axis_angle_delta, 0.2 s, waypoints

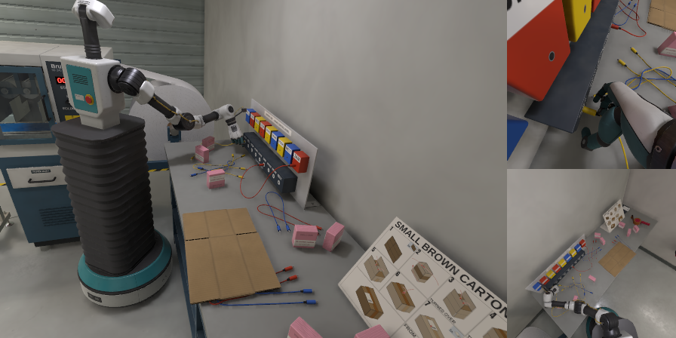R 519 -551 67, 46 -18 -87, -76 -58 -28, 37, tips 15 11 114, 15 83 115, 6 43 74, -9 40 65, -21 39 60. Base. Camera -1035 -1115 764, 85 26 -47, 34 -94 9

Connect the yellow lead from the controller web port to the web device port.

position: -0.3 0.0 1.0; rotation: -0.94 0.15 0.29 5.1; gripper: 3.7; thumb: 0.1 0.0 0.0; index: 0.0 0.0 0.0; middle: 0.0 0.0 0.0; ring: 0.0 0.0 0.0; little: 0.0 0.0 0.0
base: 0.0 0.0 0.0
